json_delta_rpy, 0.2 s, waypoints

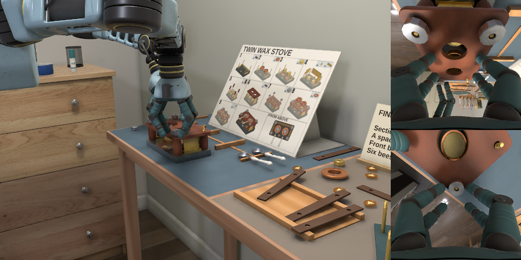R 389 -243 907, 0 0 -100, 68 -74 0, 31, tips 18 -24 131, 19 23 131, -19 23 131, -19 -23 131. L 446 -132 911, 0 -48 -88, 100 0 0, 61, tips 18 38 131, 19 -39 131, -19 -38 131, -19 38 131. Base. Camera -62 -1103 1179, 49 83 -27, 85 -52 -3

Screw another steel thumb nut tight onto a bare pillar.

{"right": {"position": {"x": 10.8, "y": -6.5, "z": -0.6}, "rotation": {"roll": 0.1, "pitch": 0.0, "yaw": 36.0}, "thumb": {"thumb_x": 0.0, "thumb_y": -0.1, "thumb_z": 0.0}, "index": {"index_x": 0.0, "index_y": -0.1, "index_z": 0.0}, "middle": {"middle_x": 0.0, "middle_y": -0.3, "middle_z": -0.5}, "ring": {"ring_x": 0.0, "ring_y": -0.3, "ring_z": 0.1}}, "left": {"position": {"x": 0.0, "y": -0.2, "z": -12.9}, "rotation": {"roll": -0.2, "pitch": -0.1, "yaw": -0.2}, "grip": 0.57, "thumb": {"thumb_x": 0.6, "thumb_y": 1.3, "thumb_z": 0.1}, "index": {"index_x": 0.0, "index_y": -1.9, "index_z": 1.0}, "middle": {"middle_x": 0.0, "middle_y": 0.2, "middle_z": 0.0}, "ring": {"ring_x": 0.0, "ring_y": 0.5, "ring_z": -0.1}}, "base": {"forward": 0.1, "left": 0.0, "turn_left": 0.0}}
